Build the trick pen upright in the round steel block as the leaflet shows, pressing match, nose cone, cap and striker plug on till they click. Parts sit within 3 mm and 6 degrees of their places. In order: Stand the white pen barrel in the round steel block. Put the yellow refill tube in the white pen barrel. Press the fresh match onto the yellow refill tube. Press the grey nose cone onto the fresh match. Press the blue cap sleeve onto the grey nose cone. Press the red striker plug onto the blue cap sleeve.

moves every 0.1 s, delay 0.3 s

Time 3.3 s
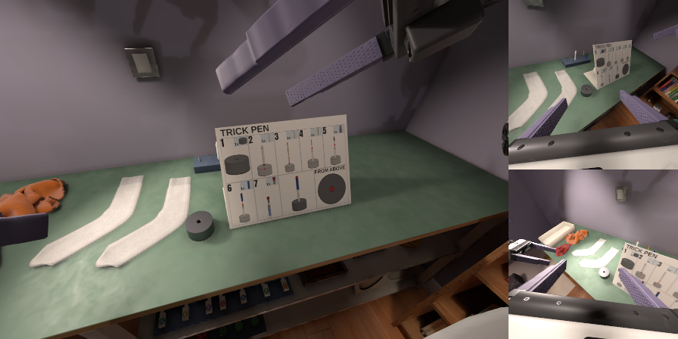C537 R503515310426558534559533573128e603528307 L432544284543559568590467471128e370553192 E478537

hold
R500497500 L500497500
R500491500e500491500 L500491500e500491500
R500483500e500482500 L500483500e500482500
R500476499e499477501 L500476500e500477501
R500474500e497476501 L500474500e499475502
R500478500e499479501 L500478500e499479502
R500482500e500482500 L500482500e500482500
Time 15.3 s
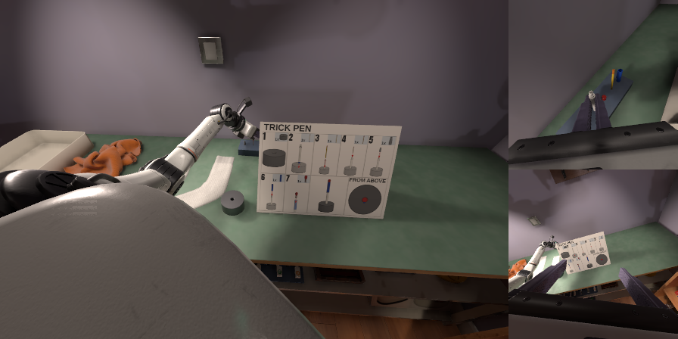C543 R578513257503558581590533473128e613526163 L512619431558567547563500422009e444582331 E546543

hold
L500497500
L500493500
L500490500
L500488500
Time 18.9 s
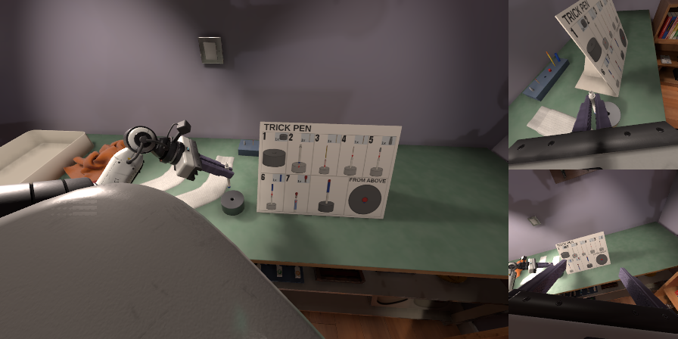C543 R578513257503558581590533473128e613526163 L482606358571566526534500406009e407596280 E546543

L501507499
L500507500
L500507500
L500508500
L500509500
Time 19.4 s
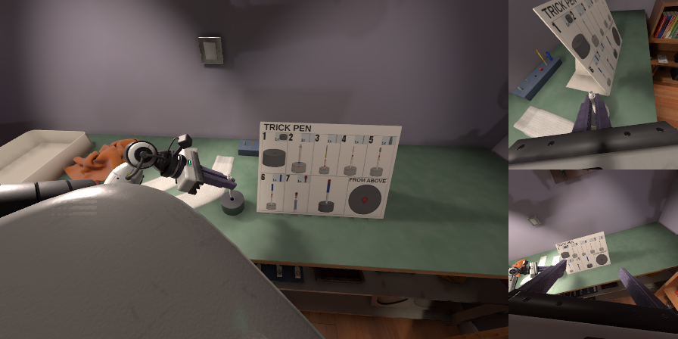C543 R578513257503558581590533473128e613526163 L484610352572565525533500406009e407597272 E546543

L499512500e505504493
L499513500
L499512500
L499510500
L499506500
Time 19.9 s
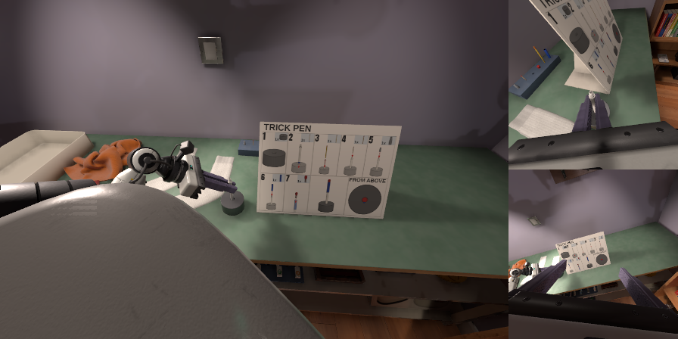C543 R578513257503558581590533473128e612526163 L484615352572565525533500406009e409598270 E546543

hold
hold
L499501500500500500514
hold
hold
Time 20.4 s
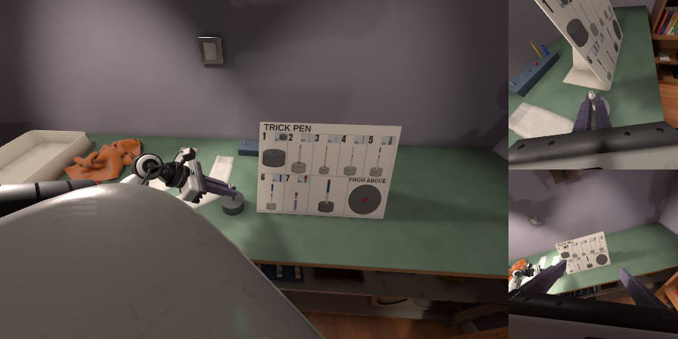C543 R578513257503558581590533473128e612526163 L484619352572565525533500406009e410599268 E546543

hold
hold
hold
hold
hold
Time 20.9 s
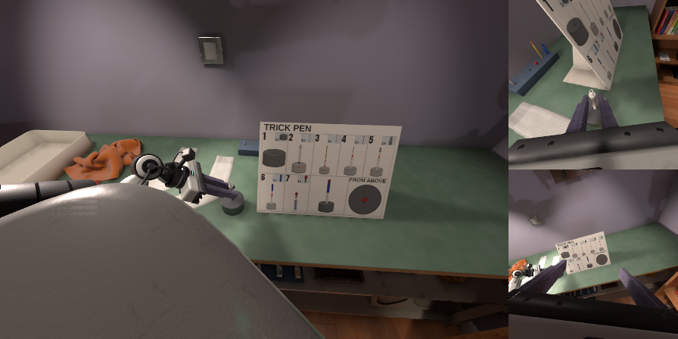C543 R578513257503558581590533473128e613526163 L484619352572565525533500406023e410599268 E546543

hold
hold
hold
hold
L494495498
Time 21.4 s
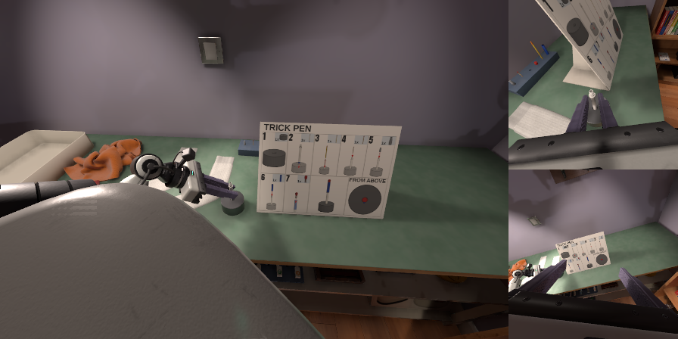C543 R578513257503558581590533473128e613526163 L484619352572565525533500406023e410599268 E546543

L486490495
L479485492
L477482494
L482480507500505501500
L490478524500510501500
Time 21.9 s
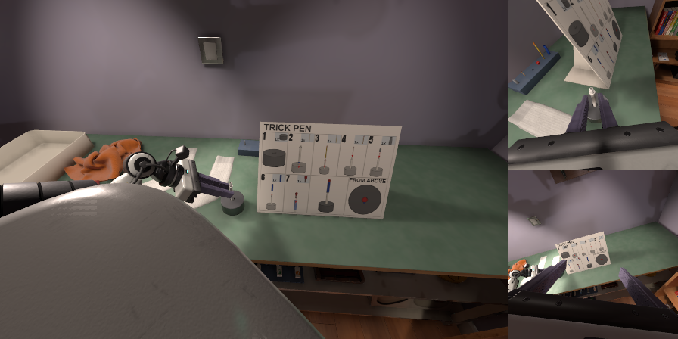C543 R578513257503558581590533473128e613526163 L480616350572565525533500406023e408598267 E546543

L501480538500511500500
L510484544499510500500
L517488546500507501500
L521492546500504501500
L525495546
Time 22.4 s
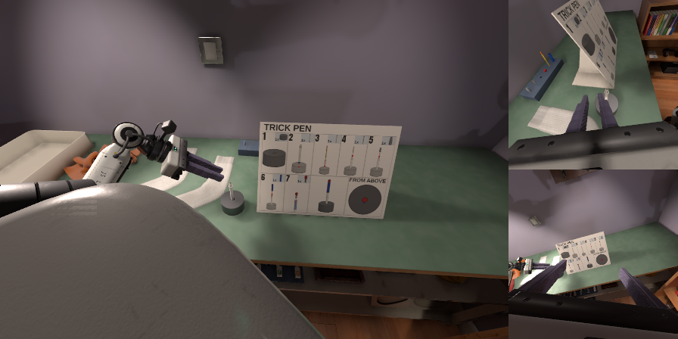C543 R578513257503558581590533473128e613526163 L475605361574565515520500402023e402592281 E546543

L528497546501500500500e518484544
L530498545501499500500e521485540
L531499544501497501500e524485537
L532499543501495501500e528487533
L533499543501494500500e533491529
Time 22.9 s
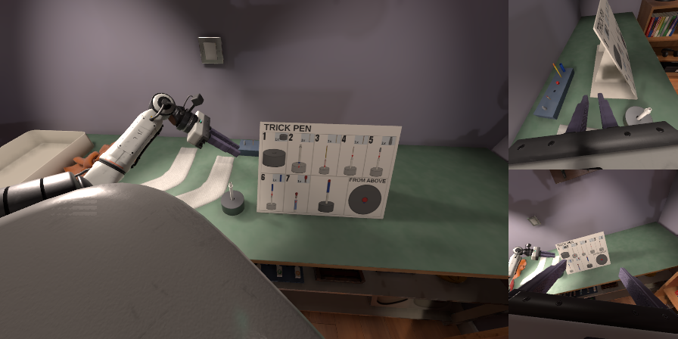C543 R578513257503558581590533473128e613526163 L488601386575566510514499401023e408581312 E546543

L535499542501493500500
L536499540501492500500
L534498536501491500500
L531498531501491500500
L525498524501493500500
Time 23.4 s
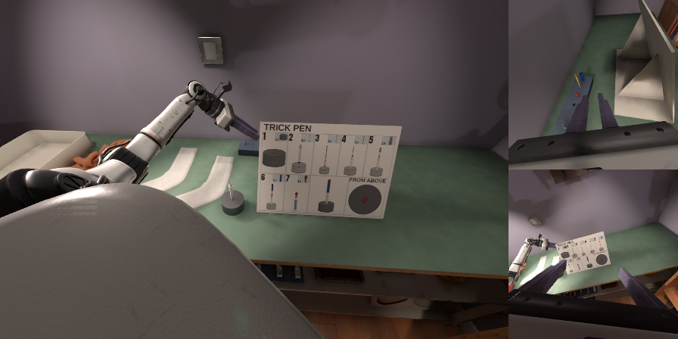C543 R578513257503558581590533473128e613526163 L505600409573567516522499403023e425574330 E546543

L518498516501495500500
L510499507501497500500
hold
L501500500
hold
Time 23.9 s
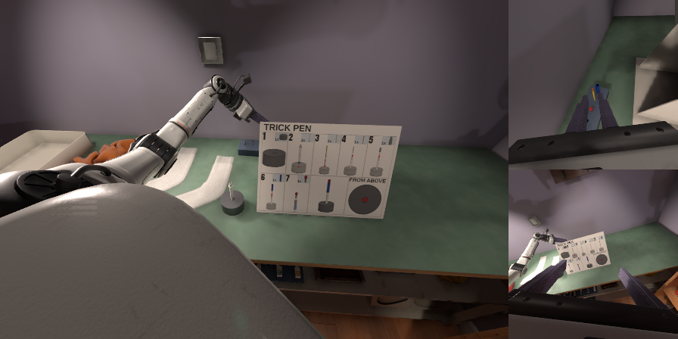C543 R578513257503558581590533473128e612526163 L518599423570567525534499406023e441570338 E546543

L502501501
L508504502
L514506505
L518509506
L520510507
L518511506
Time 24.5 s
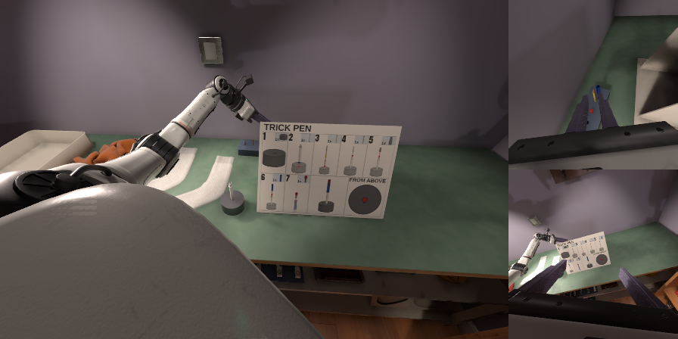C543 R578513257503558581590533473128e613526163 L520600423570566526534500406023e443570338 E546543

L514510505
L511509504
L509507504
L505504503
hold
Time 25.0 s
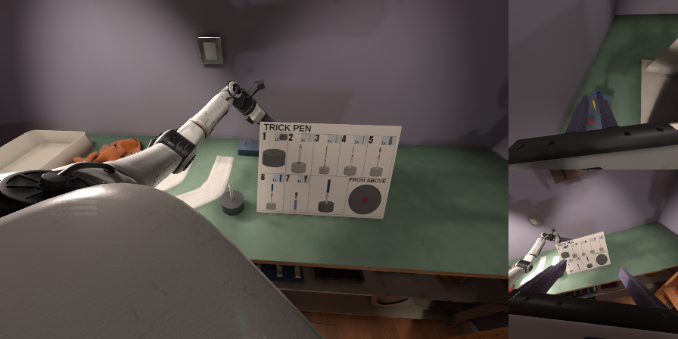C543 R578513257503558581590533473128e612526163 L529605426570567525534500406023e453568340 E546543

hold
L499500500500499500477
hold
hold
hold
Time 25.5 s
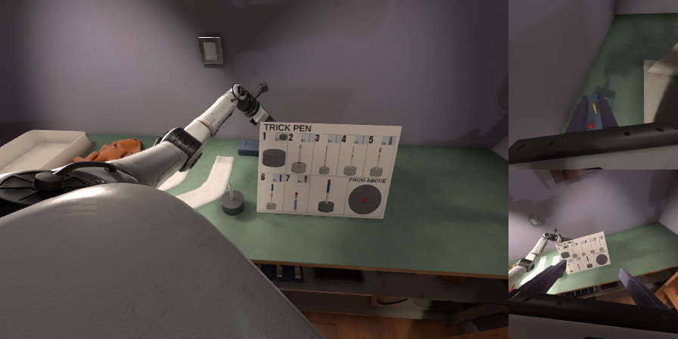C543 R578513257503558581590533473128e613526163 L532607427570566526534500406023e457567340 E546543

hold
hold
hold
hold
L500497500
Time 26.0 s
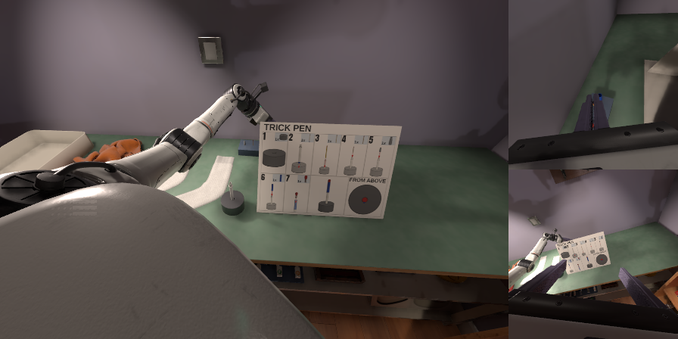C543 R578513257503558581590533473128e613526163 L531607428570566526535500406004e456568340 E546543

L500493500
L500490500
L500489500
L500487500
L499485499500501500500
L489485494500503500500e491500500
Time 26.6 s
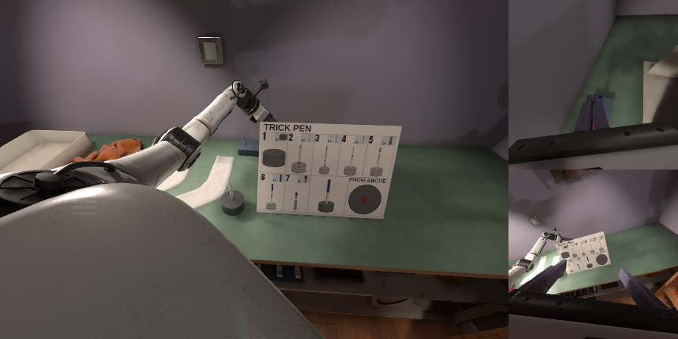C543 R578513257503558581590533473128e613526163 L531604427570567526535500406004e456567341 E546543

L477485488500505500500e480504498
L468484481500507500500
L462483475499508500500
L461483470499508500500
L462485466499507500500
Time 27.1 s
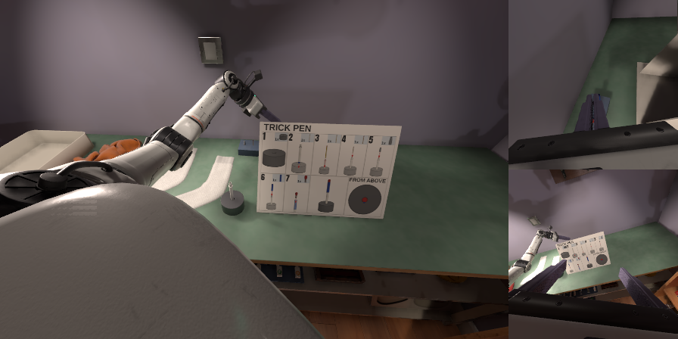C543 R578513257503558581590533473128e612526163 L524596424571567523530501405004e451567341 E546543

L464487463499505500500e456504482
L466488460499504500500e458504479
L469490458499504500500e460505476
L471491456e466509474
L473491455e474515471
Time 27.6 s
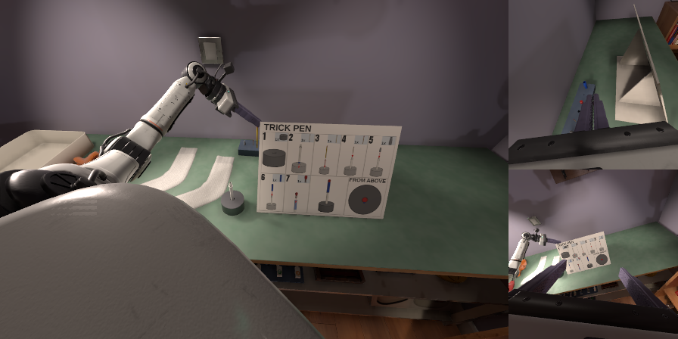C543 R578513257503558581590533473128e613526163 L504588406573567515520501402004e427569334 E546543

L474492454e482519470
L476492453499499500500e487522469
L478491454499498500500
L483489458499497500500
L489487464499496500500
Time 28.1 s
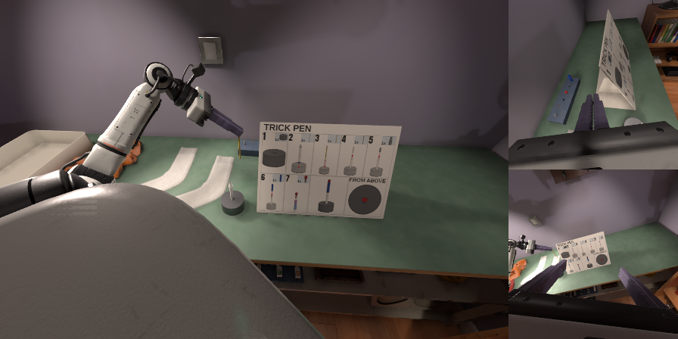C543 R578513257503558581590533473128e613526163 L488582382573567514518501402004e410576318 E546543

L494486475499496500500
L498487486499497499500
L500493494499498499500
hold
hold
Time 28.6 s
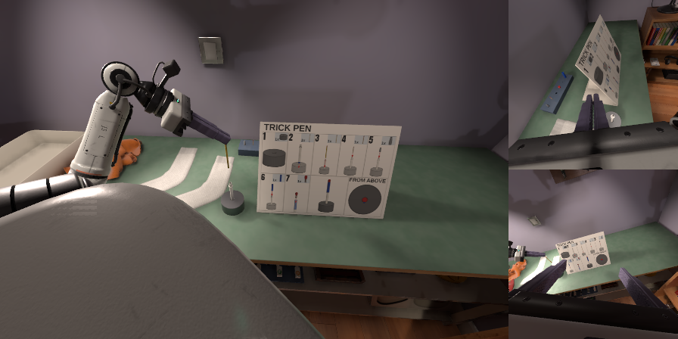C543 R578513257503558581590533473128e613526163 L481575364572567520526501403004e406584306 E546543

L502501494
L504502486
L505503478
L505504475
L504506480
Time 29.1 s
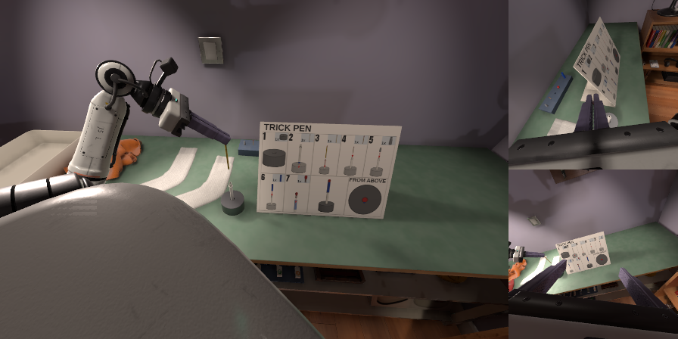C543 R578513257503558581590533473128e613526163 L482575361572566520527500404004e406585305 E546543

L503507488
L501507495
L500506498
L500505500
L500505500
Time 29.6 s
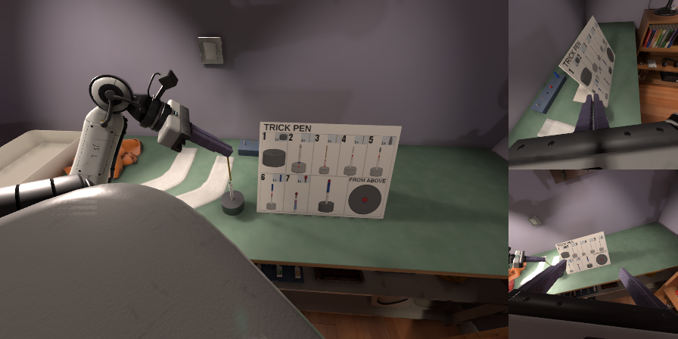C543 R578513257503558581590533473128e613526163 L484577351572566520527500404004e407589298 E546543

L500506500
L500507500
L500508500
hold
hold
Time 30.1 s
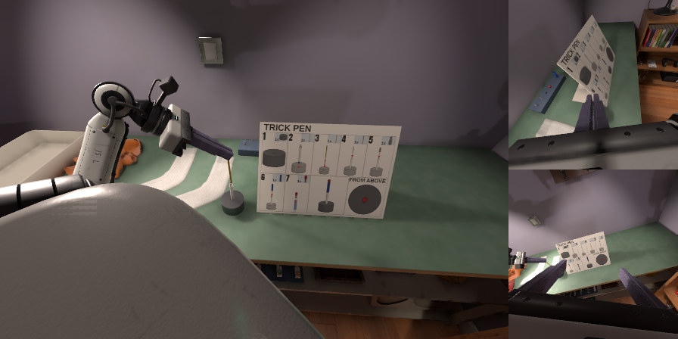C543 R578513257503558581590533473128e613526164 L484579351573565521527501404004e407591296 E546543

L499503500
L499499500
L500497501
L500497500
L499500499
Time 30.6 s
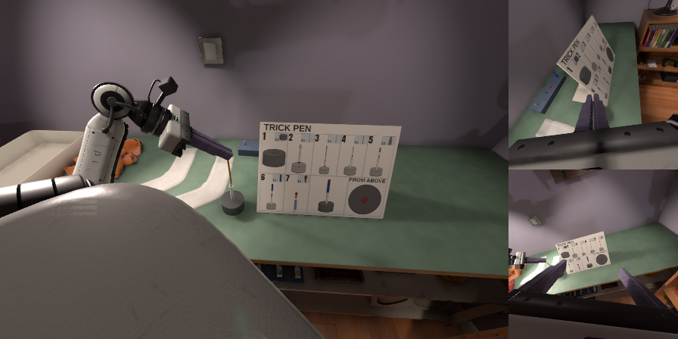C543 R578513257503558581590533473128e613526163 L484579351572566521527500404004e407591296 E546543

L499503500
L500505500
L500505500
hold
hold
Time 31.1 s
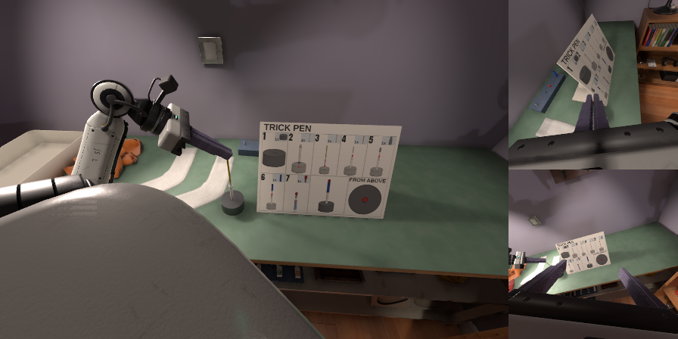C543 R578513257503558581590533473128e613526163 L484579351572566520527500404004e407591296 E546543

hold
L500501500
L500498500
L502497500
L503498500
L502501500
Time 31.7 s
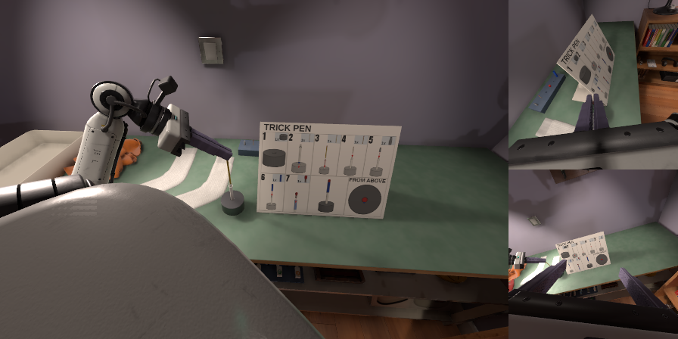C543 R578513257503558581590533473128e613526163 L484579351572566520527500404004e407591296 E546543

L501503500
L500504500
L500504500
L500503500
hold
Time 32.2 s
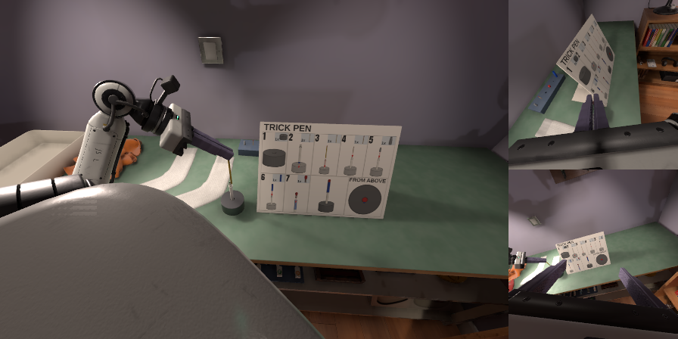C543 R578513257503558581590533473128e613526163 L485579351572566520527500404004e407591297 E546543

hold
L500509500
L500519500
L499527500
L498538500
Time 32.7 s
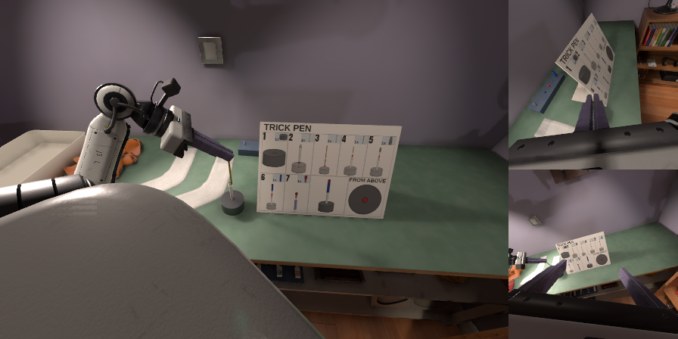C543 R578513257503558581590533473128e613526163 L485581351572566520527500404004e407591296 E546543

L498547501
L497554501
L497548501
L500522500
L499512499
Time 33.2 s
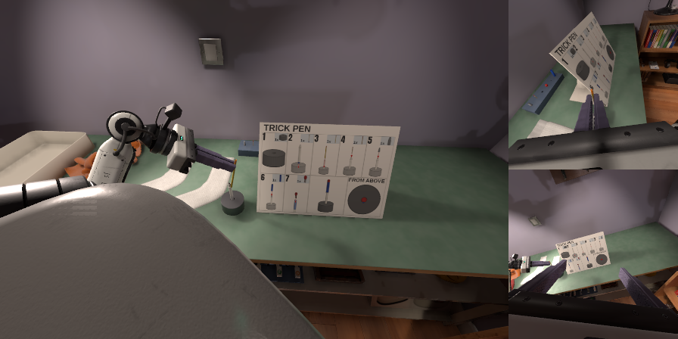C543 R578513257503558581590533473128e612526164 L484595351572566520527500404004e410597285 E546543

L500507500
L500503501
hold
hold
L500502500
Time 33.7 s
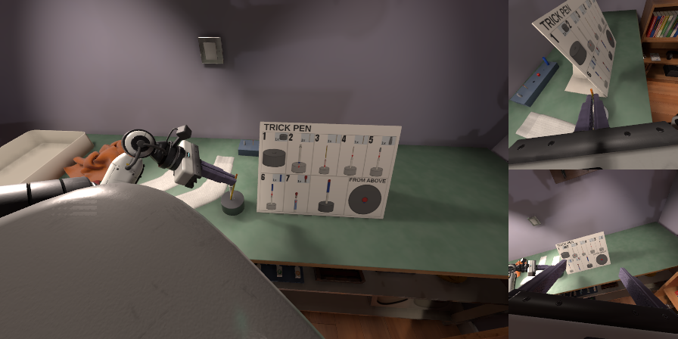C543 R578513257503558581590533473128e613526163 L485605351572566520527500404004e410599278 E546543

L500500500500500500500
hold
hold
hold
L500500500500500500514
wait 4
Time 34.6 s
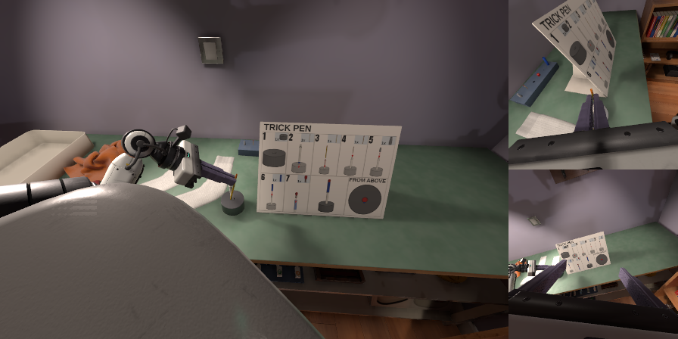C543 R578513257503558581590533473128e613526163 L484605351572566520527500404004e410599278 E546543

hold
hold
hold
hold
hold
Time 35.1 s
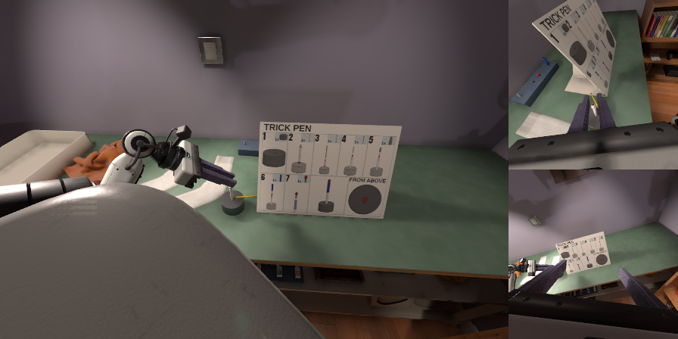C543 R578513257503558581590533473128e613526163 L484605351572566520527500404018e410599278 E546543

hold
hold
hold
L500493498
L500485496499500501503
